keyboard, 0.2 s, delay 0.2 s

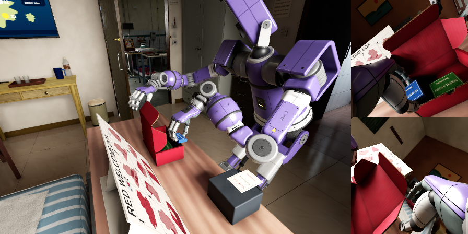R -179 318 768, -35 82 -46, -31 -56 -77, 53, tips 15 13 124, 21 81 125, 4 81 125, -13 82 122. L 1 387 636, -17 98 -10, 85 20 48, 38, tips 16 -19 124, 21 -72 125, 4 -72 125, -13 -71 121. Base. Camera 1254, -1 43 90, 100 2 0

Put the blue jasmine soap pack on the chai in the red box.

L> a17 f1 w16 e1 l1 x15 thumb -1 -1 0 ring 1 -2 0
